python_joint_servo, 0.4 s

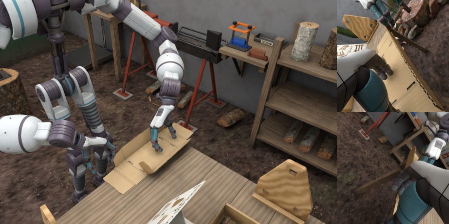R joints 10 48 -25 117 66 -61 -65, 473 -204 834, 31 -3 -95, -1 100 -3, 70, tips 21 13 153, 30 104 154, 6 103 155. L joints 36 45 -55 106 61 -43 -55, 577 87 822, 43 -3 -90, 0 100 -3, 93, tips 18 -3 153, 28 -117 154, 6 -115 155. Torso joints 566. Base. Camera 1210 -672 1772, -50 61 -62, 77 64 1
right.servo_j([0.182, 0.832, -0.436, 2.046, 1.146, -1.069, -1.140])
right.gripper.move(0.070)
right.move_thumb(0.021, 0.013, 0.153)
right.move_index(0.030, 0.104, 0.154)
right.move_middle(0.006, 0.103, 0.155)
left.servo_j([0.626, 0.777, -0.959, 1.855, 1.061, -0.756, -0.952])
left.gripper.move(0.093)
left.move_thumb(0.018, -0.003, 0.153)
left.move_index(0.028, -0.117, 0.154)
left.move_middle(0.006, -0.115, 0.155)
torso.move(0.566)
base.move(0.000, 0.000, 0.000)

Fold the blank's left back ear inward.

right.servo_j([0.380, 0.710, -0.520, 1.909, 1.139, -1.193, -1.093])
right.move_thumb(0.021, 0.013, 0.154)
right.move_middle(0.006, 0.104, 0.155)
left.servo_j([0.628, 0.769, -0.965, 1.832, 1.055, -0.755, -0.961])
left.move_thumb(0.022, -0.002, 0.153)
left.move_index(0.030, -0.115, 0.155)
left.move_middle(0.006, -0.114, 0.155)
torso.move(0.565)
